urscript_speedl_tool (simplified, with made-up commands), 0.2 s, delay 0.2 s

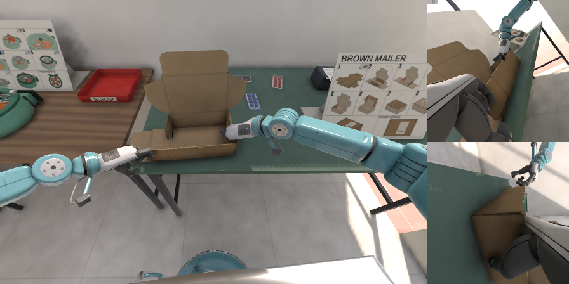R 68 488 411, -14 78 61, -99 -6 -15, 4, tips 14 39 122, 21 58 123, 5 58 124. L -228 484 272, 33 92 23, -72 40 -57, 24, tips 16 -20 106, 16 -74 108, 6 -43 74. Base. Camera 513, 0 80 61, 100 0 0

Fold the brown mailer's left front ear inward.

right: speedl(in_tool([0.000, 0.000, 0.000, 0.00, 0.00, 0.00]), a=5)
right: rq_move(255)
right: set_thumb([0.000, 0.000, 0.000])
right: set_index([0.000, 0.000, 0.000])
right: set_middle([0.000, 0.000, 0.000])
left: speedl(in_tool([-0.077, -0.116, 0.052, -0.02, 0.19, 0.46]), a=5)
left: rq_move(191)
left: set_thumb([0.000, 0.000, 0.000])
left: set_index([0.000, 0.000, 0.000])
left: set_middle([0.000, 0.000, 0.000])
set_base([0.000, 0.000, 0.00])
